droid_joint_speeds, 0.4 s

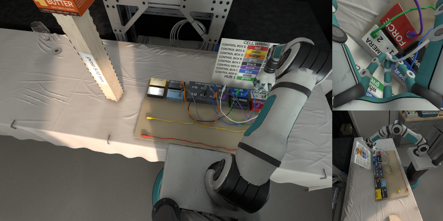R joints 21 57 71 -15 58 -98, 642 -284 109, -15 -18 -97, 5 98 -19, 83, tips 0 -118 127, 112 -37 129, 5 13 148, -10 14 146, -8 -7 147. Torso joints 662. Base. Camera 7 196 870, 46 8 -88, 17 -99 0

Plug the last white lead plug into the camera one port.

[0.01, 0.30, -0.50, 0.06, 0.53, -0.09, 0.57, 0.000, 0.000, 0.000, 0.000, 0.000, 0.000, 0.000, 0.000, 0.000, 0.000, 0.000, 0.000, 0.000, 0.000, 0.000, 0.000, 0.000, 0.000, 0.000]
